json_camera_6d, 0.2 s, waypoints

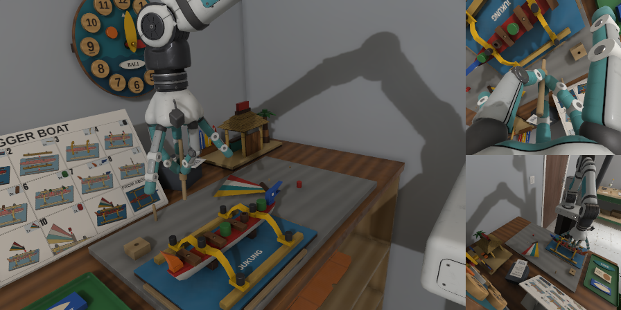R -99 22 604, 6 94 35, -75 -19 63, 3, tips 0 -9 146, 94 -30 144, 5 7 146, -6 8 146, -99 -33 140. Base. Camera 432, -6 -94 -35
{"arm": {"position": [-0.099, 0.022, 0.604], "rotation": [-0.658, 0.298, -0.692, -0.751, -0.187, 0.633], "gripper": 0.003, "thumb": [0.000, -0.009, 0.146], "index": [0.094, -0.030, 0.144], "middle": [0.005, 0.007, 0.146], "ring": [-0.006, 0.008, 0.146], "little": [-0.099, -0.033, 0.140]}, "base": [0.000, 0.000, 0.000]}

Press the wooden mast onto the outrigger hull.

{"arm": {"position": [-0.047, 0.020, 0.606], "rotation": [-0.658, 0.302, -0.690, -0.750, -0.182, 0.636], "gripper": 0.000, "thumb": [0.000, 0.002, 0.139], "index": [0.094, -0.030, 0.144], "middle": [-0.002, -0.002, 0.139], "ring": [0.000, 0.000, 0.140], "little": [-0.099, -0.033, 0.141]}, "base": [0.000, 0.000, 0.000]}
